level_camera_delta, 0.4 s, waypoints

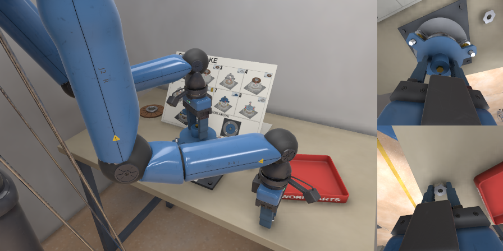R 179 570 474, 0 100 0, 52 -1 85, 32. L 8 466 739, 0 100 0, 48 0 -88, 58. Base. Camera 586, -2 52 85, 100 4 0

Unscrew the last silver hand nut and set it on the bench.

R500501500500500500513 L500500500500500500460 B500500500
